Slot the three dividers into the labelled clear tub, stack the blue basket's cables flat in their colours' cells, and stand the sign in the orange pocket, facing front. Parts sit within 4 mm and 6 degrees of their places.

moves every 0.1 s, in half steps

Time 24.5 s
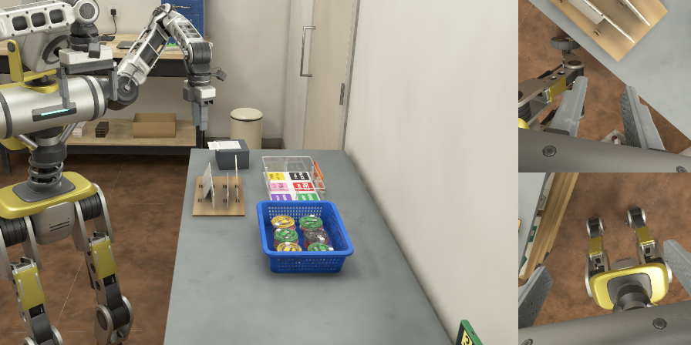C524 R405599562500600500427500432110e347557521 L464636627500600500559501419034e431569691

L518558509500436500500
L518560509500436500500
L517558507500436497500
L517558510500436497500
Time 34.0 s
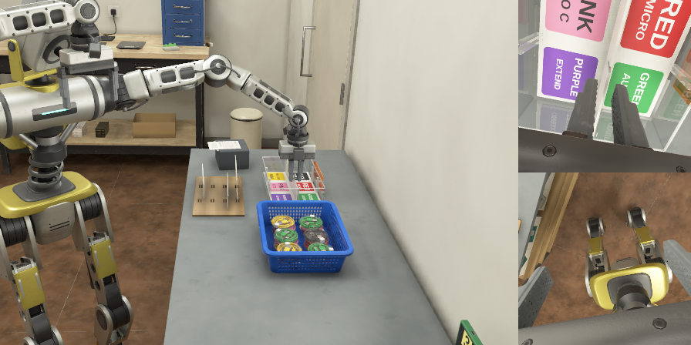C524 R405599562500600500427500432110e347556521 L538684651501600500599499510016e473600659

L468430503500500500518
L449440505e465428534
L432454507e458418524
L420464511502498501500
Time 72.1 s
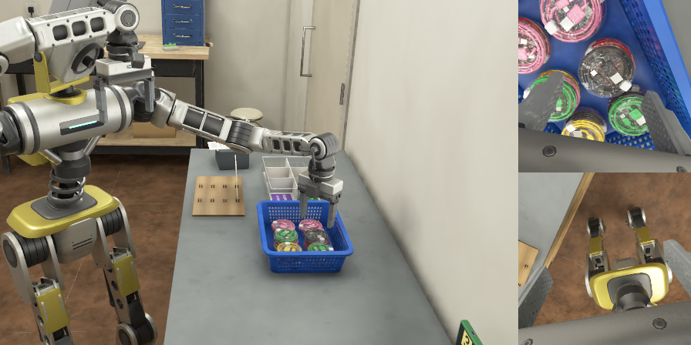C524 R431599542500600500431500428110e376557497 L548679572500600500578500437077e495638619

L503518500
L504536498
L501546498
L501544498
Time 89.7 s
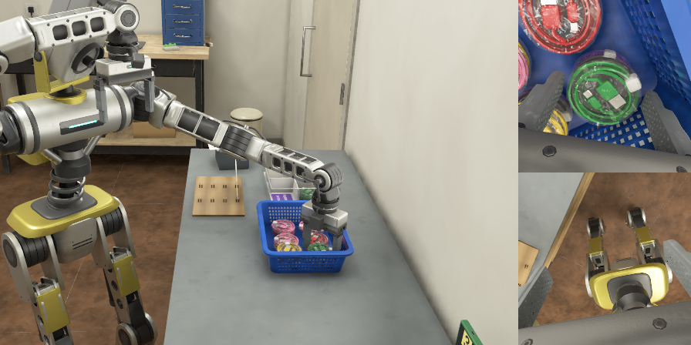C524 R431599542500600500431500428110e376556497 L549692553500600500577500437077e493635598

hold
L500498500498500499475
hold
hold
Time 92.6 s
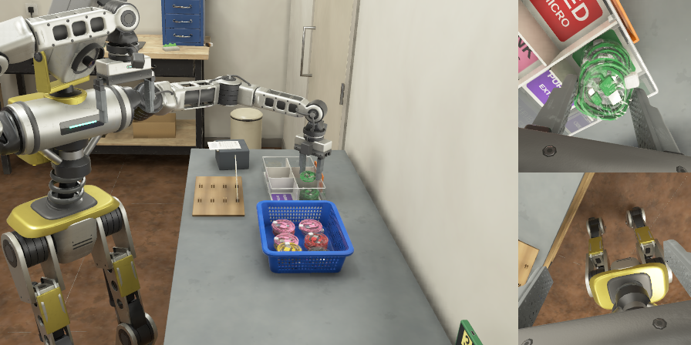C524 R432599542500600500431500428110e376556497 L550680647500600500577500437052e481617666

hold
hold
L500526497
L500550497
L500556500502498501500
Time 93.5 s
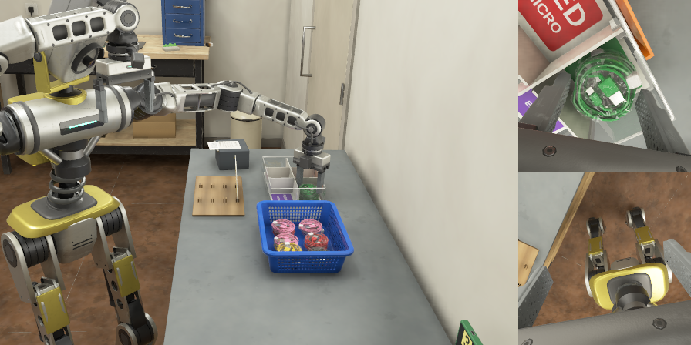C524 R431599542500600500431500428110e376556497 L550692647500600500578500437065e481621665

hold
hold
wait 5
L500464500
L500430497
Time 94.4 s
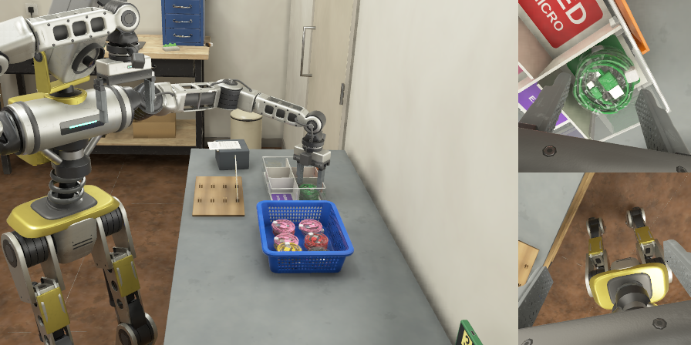C524 R432599542500600500431500428110e376556497 L550689647500600500578500437065e481620665

L497424480
L492442457500500500512
L485470432
L481490411
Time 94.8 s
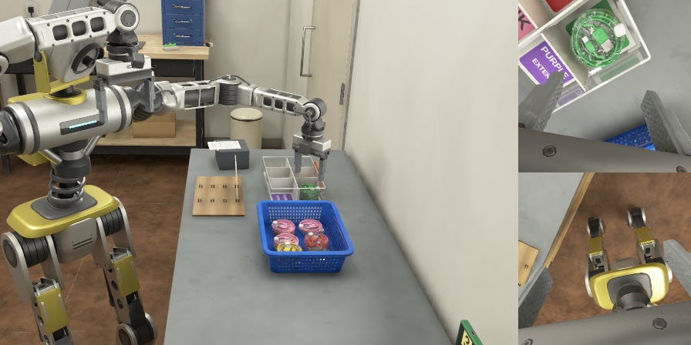C524 R431599542500600500431500428110e376556497 L547676636500600500578500437077e481617666

L478502402
L479502400
L479502400
L479502400
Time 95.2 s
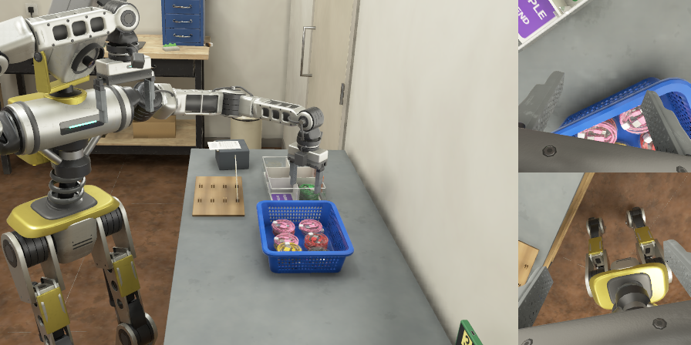C524 R431599542500600500431500428110e376556497 L542676614500600500578500437077e485625659

L480502403
L480502403499502502500
L478502402
L479504400
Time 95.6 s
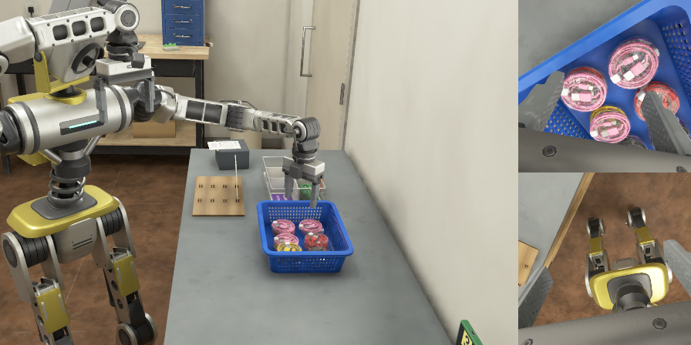C524 R431599542500600500431500428110e376556497 L538677592500600500577500437077e490633648

L481502401
L480502403
L478502402
L478502402
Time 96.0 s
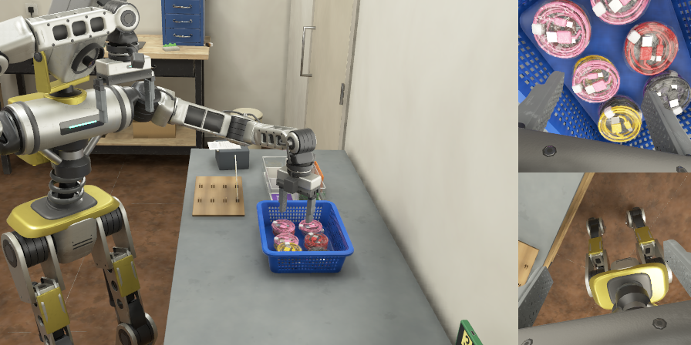C524 R431599542500600500431500428110e376556497 L533677571500600500577500437077e494637632

L480502403
L482502407
L485508429
L489510454
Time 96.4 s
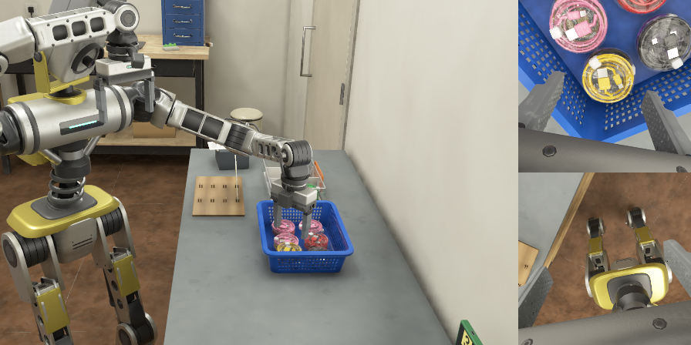C524 R431599542500600500431500428110e376556497 L529679554499600500577501437077e495639616

L495508479
hold
hold
L500500500
L500504500
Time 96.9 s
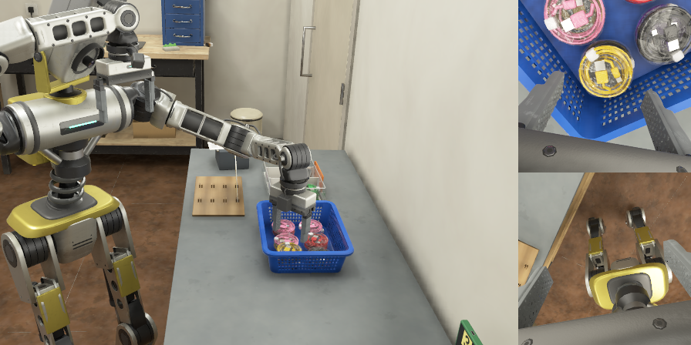C524 R431599542500600500431500427110e376556497 L529679552500600500577500437077e494639613

L501518498
L501536498
L501544498
L501544498
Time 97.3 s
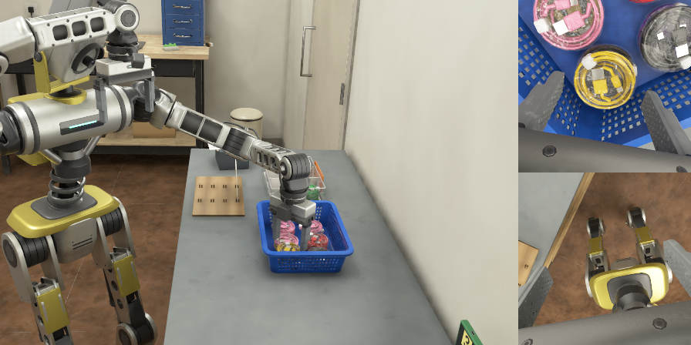C524 R431599542500600500431500428110e376556497 L529687552499600500577500437077e493641613

L501540498e491520496
L500534500
L500520500
hold
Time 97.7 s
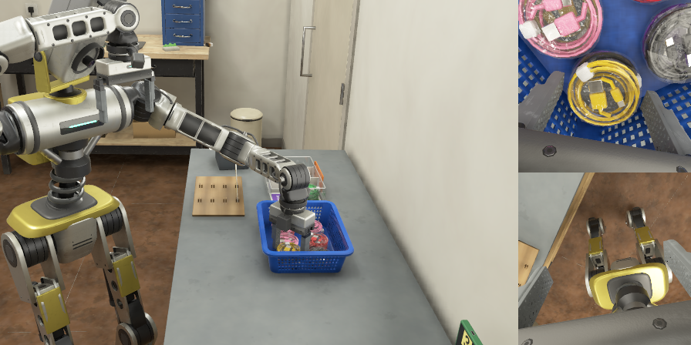C524 R431599542500600500431500428110e376556497 L529693551500600500577500437077e492645613

L500500500
L500500500500500500475
hold
hold
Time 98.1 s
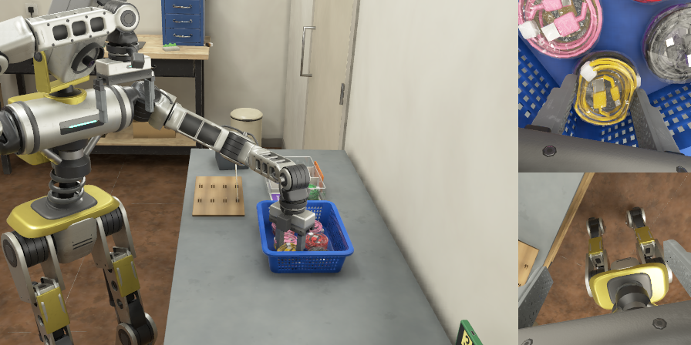C524 R431599542500600500431500428110e376556497 L529693551500600500577500437052e492645613

hold
hold
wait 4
L500470500
L500442503
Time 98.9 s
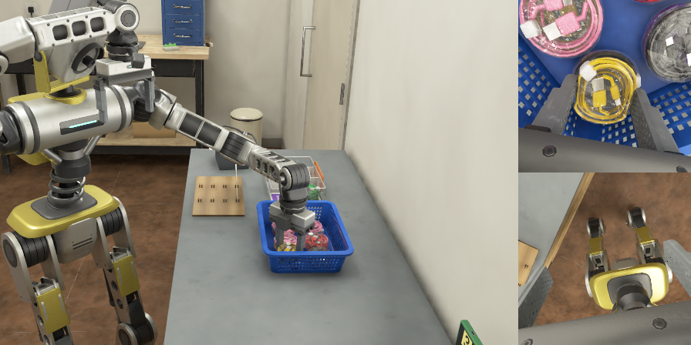C524 R431599542500600500431500428110e376556497 L529692551499600500577501437052e492644613

L500426517
L498428536
L497452565e509472566
L494482592
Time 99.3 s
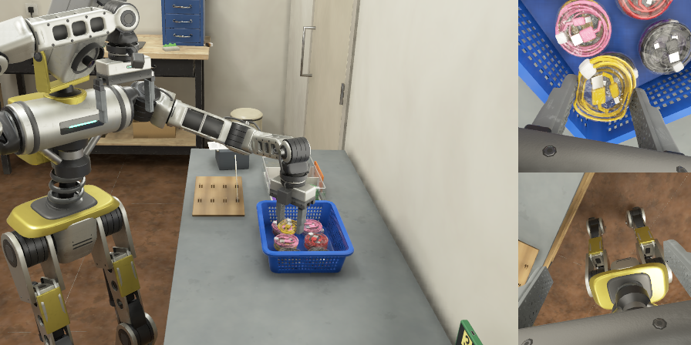C524 R431599542500600500431500428110e376556497 L529676559500600500577500437052e495638621

L495498608
L495500608
L493502607
L495502608
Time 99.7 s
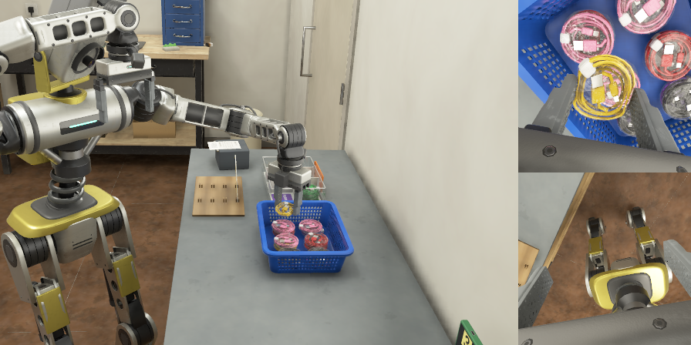C524 R431599542500600500431500428110e376556497 L528676583500600500577500437052e491634644

L495502608
L496500606
L496500606
L495500608
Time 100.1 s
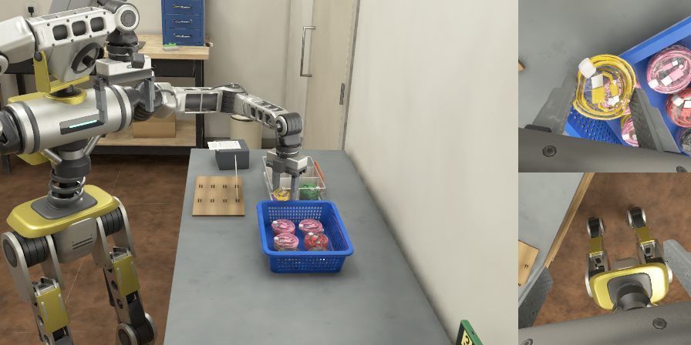C524 R431599542500600500431500428110e376556497 L527677606500600500577500437052e483621663

L493500607
L493500607
L496500606
L496500606
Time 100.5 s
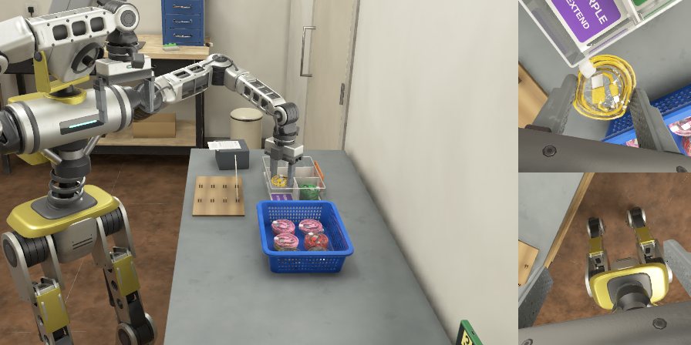C524 R431599542500600500431500428110e376556497 L526677629500600500577500437052e473600673

L495502608
L495500608
L495500608
L495500608
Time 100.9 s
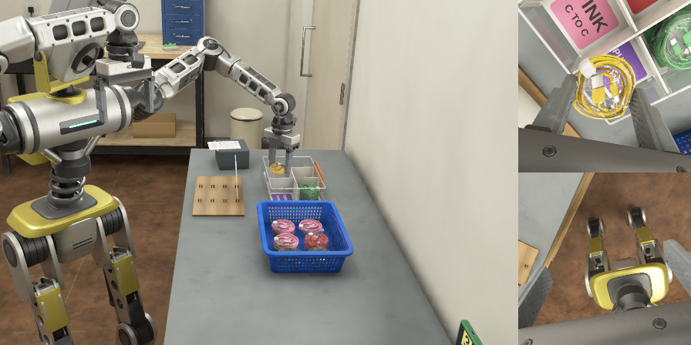C524 R431599542500600500431500428110e376556497 L525677653500600500577500437052e464590676

L495502608
L496502606501500498500
L494500605
L494502600
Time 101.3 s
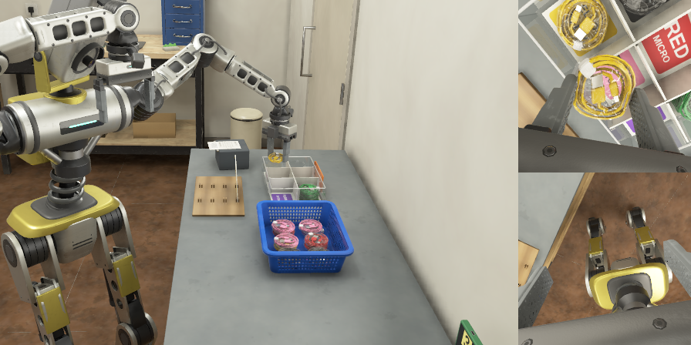C524 R431599542500600500431500428110e376556497 L524677676500600500577500437052e460589678

L495512574
L498520543
L500516520
hold
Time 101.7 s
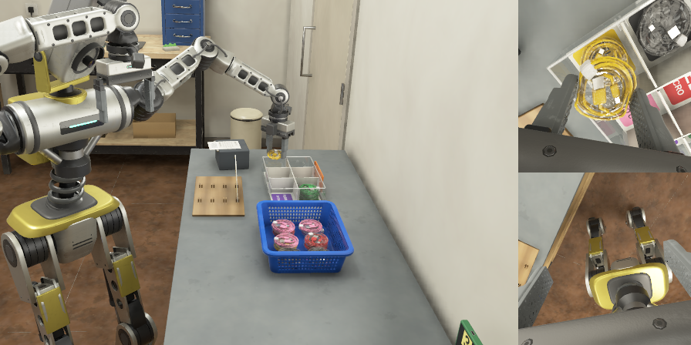C524 R432599542500600500431500428110e376556497 L524680688500600500577500437052e460591679

hold
hold
L501520498502498501500
L501540498
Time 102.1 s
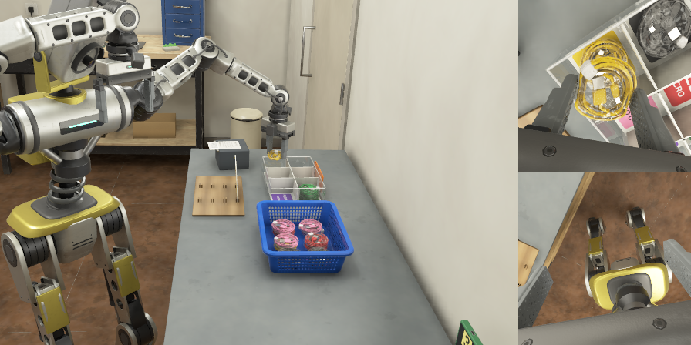C524 R431599542500600500431500428110e376556497 L524680688500600500578500437052e461592679

L500554500
L500556500
L500546500
L500532500500500500513
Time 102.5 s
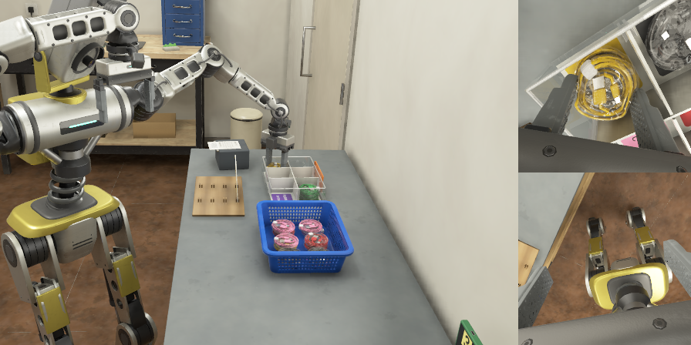C524 R432599542500600500431500428110e376556497 L524693688500600501578501437052e465597678

L498516499
L500506500
L500500500
hold
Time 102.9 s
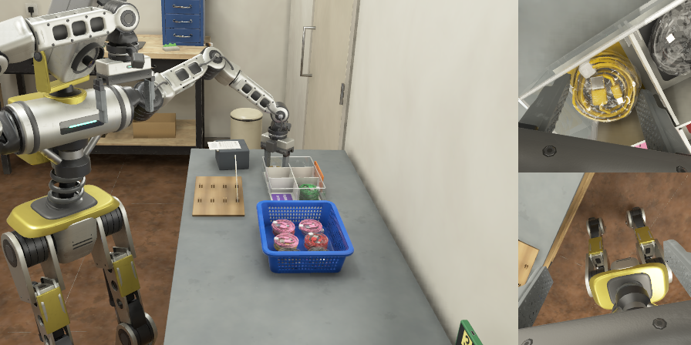C524 R431599542500600500431500428110e376556497 L524695688500600501578501437065e466598678

hold
L500482500
L500464500
L500444500
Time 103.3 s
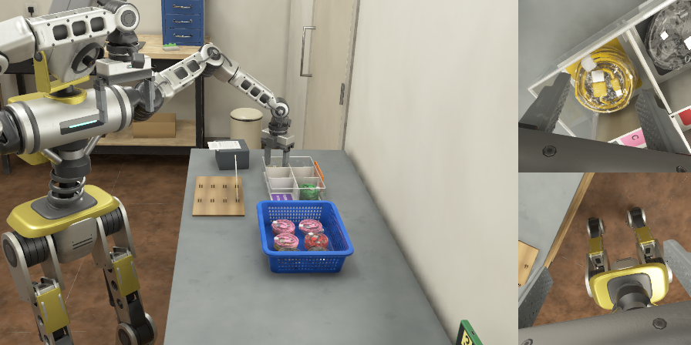C524 R431599542500600500431500428110e376556497 L524690687500600501578501437065e464596678

L501432496
L504432481e476474505
L509444457500500500512
L517468430
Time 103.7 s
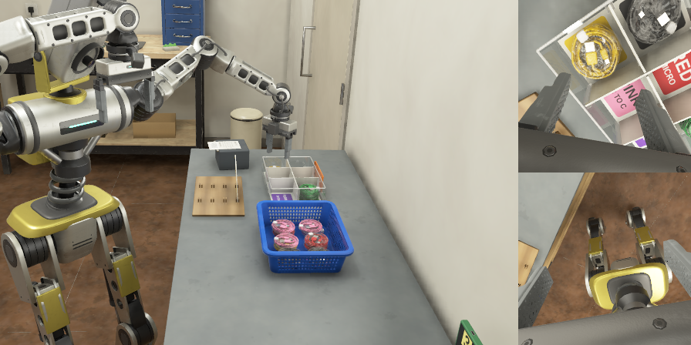C524 R431599542500600500431500428110e376556497 L525676681500600501578500437077e460591679

L522490409
L525502402
L524504401
L524502401
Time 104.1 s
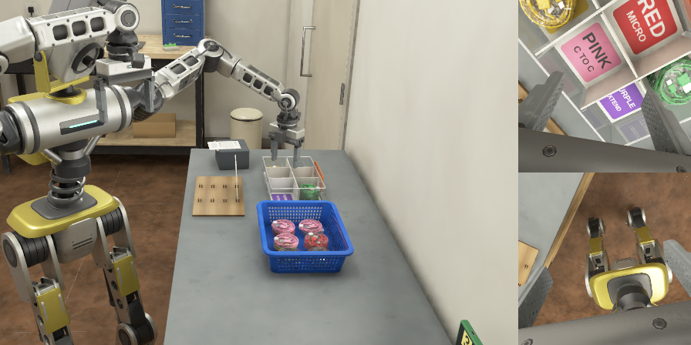C524 R431599542500600500431500428110e376556497 L530676660500600501578501437077e465592676

L525502399
L526502400
L524502401
L524502401
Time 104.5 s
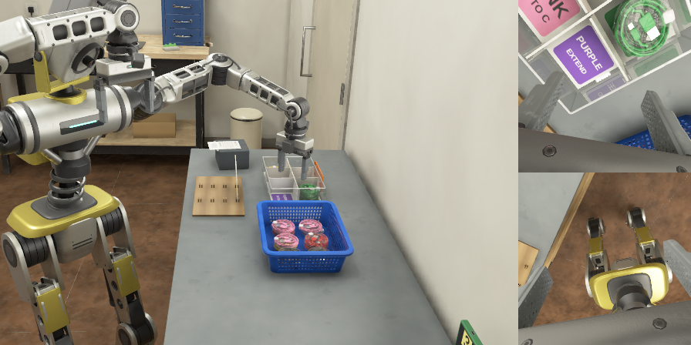C524 R431599542500600500431500427110e376556497 L535677638500600501578501437077e473602672

L524502401
L526502400498500499500
L526502400
L524502401e545576429
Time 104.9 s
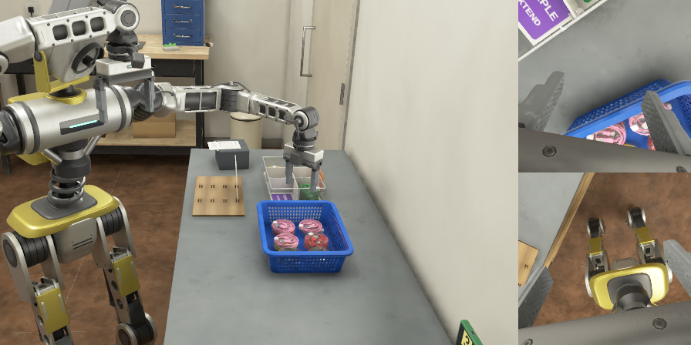C524 R432599542500600500431500428110e376556497 L540677616500600500578500438077e483622663

L524502401
L526502400
L523504405
L517508426
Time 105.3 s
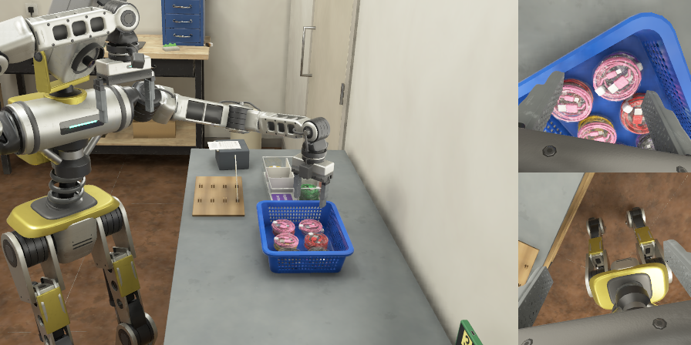C524 R432599542500600500431500428110e376556497 L545678595500600500578500437077e491633644

L512510454
L505508479
hold
hold
L500500500
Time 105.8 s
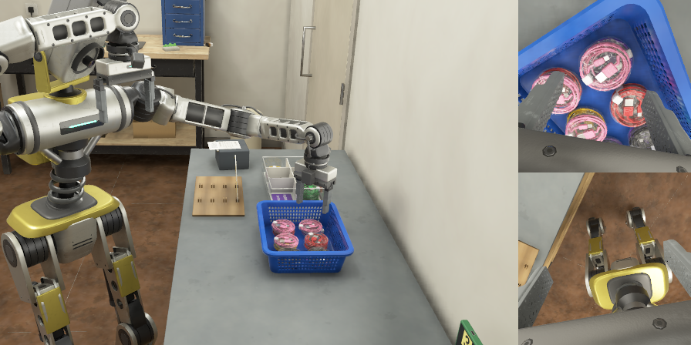C524 R431599542500600500431500428110e376556497 L546679591500600500578500437077e493634638

L500504500
L500524500
L500546500
L500558500
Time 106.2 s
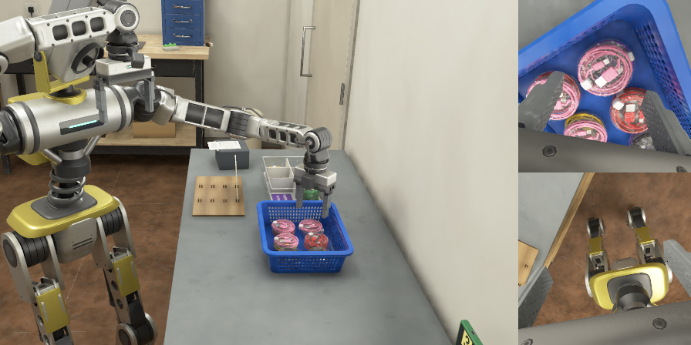C524 R431599542500600500431500428110e376556497 L546684591500600500578500437077e492636638

L502560501500502500500
L500554500
L500542500
L499524502
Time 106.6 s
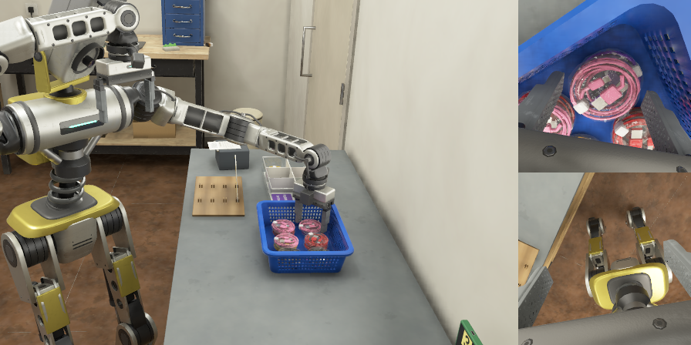C524 R431599542500600500431500428110e376556497 L546695591500600500577500437077e491639637

hold
hold
L500498500500500500475
hold
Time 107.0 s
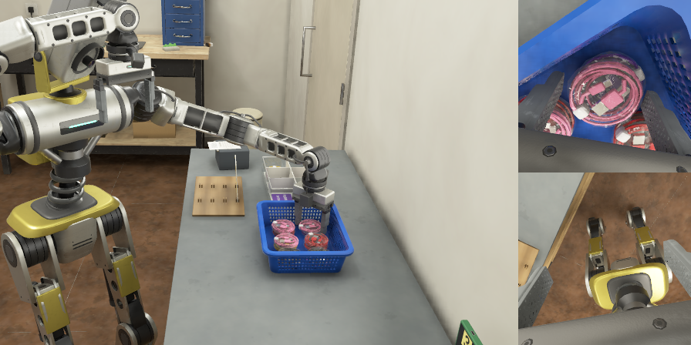C524 R431599542500600500431500428110e376556497 L546696591500600500577500437069e491640638

hold
hold
hold
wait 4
L500470500
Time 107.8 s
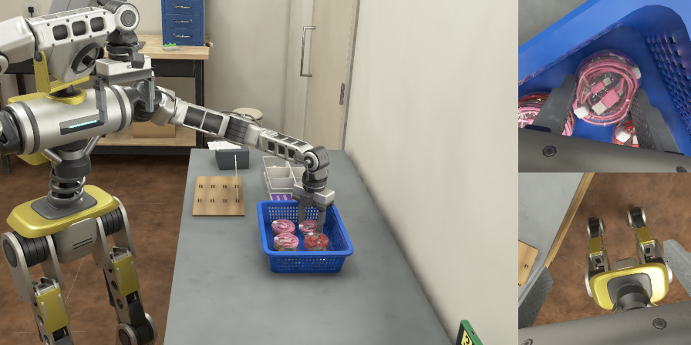C524 R431599542500600500431500428110e376556497 L546696591500600500577500437052e491640638

L500438500
L500414507
L495412521
L485440554
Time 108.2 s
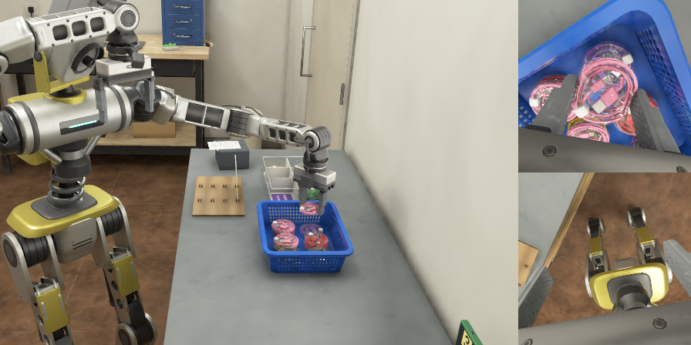C524 R431599542500600500431500428110e376556497 L546682592500600500577500437052e492634641

L476474584
L471494603499498502500
L471500607
L471502607
